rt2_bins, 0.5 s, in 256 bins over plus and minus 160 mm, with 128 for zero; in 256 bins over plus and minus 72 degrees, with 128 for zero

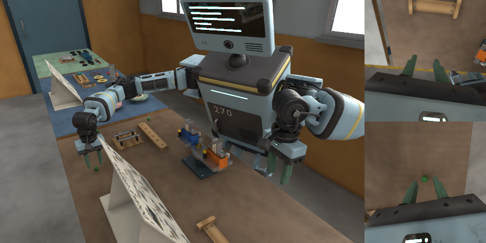R 593 -395 42, 1 0 -100, 94 -34 1, 40. L 433 320 229, 1 1 -100, -47 -88 -1, 43. Base. Camera 1026 478 701, -68 -57 -47, -63 77 -3

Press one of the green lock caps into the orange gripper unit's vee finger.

0 127 126 110 128 128 128 176 128 128 128 128 128 128 156 128 128 128
